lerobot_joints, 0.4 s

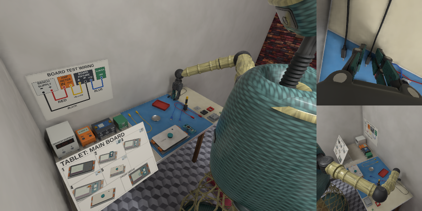R joints 89 100 66 97 91 63 110, 455 -801 22, 4 8 -100, -91 41 -1, 29. Torso joints 758. Base. Camera 327 486 853, 18 -79 -59, -97 -25 4
{"j1.pos": 88.8, "j2.pos": 99.9, "j3.pos": 66.0, "j4.pos": 96.7, "j5.pos": 90.8, "j6.pos": 62.8, "j7.pos": 110.0, "grip.pos": 26, "t1.pos": 758.0, "forward.pos": 0.0, "left.pos": 0.0, "turn_left.pos": 0.0}

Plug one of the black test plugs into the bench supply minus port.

{"j1.pos": 88.8, "j2.pos": 99.9, "j3.pos": 65.9, "j4.pos": 96.7, "j5.pos": 91.1, "j6.pos": 62.8, "j7.pos": 109.9, "grip.pos": 0, "t1.pos": 758.0, "forward.pos": 0.0, "left.pos": 0.0, "turn_left.pos": 0.0}
